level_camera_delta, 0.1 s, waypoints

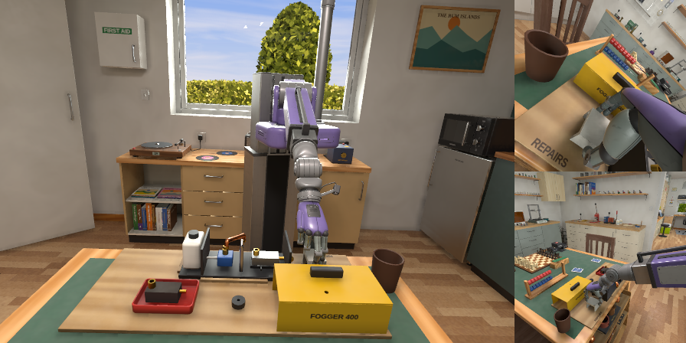R 172 403 633, 0 100 0, 4 0 -100, 65, tips 15 6 122, 24 83 123, 6 88 123, -9 31 78, -18 32 70. Base. Camera 758, 1 28 96, 100 -5 0

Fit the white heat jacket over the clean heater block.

R499510500501501500492t500504500i500495500m500495500r500500499l500500501 B500500500
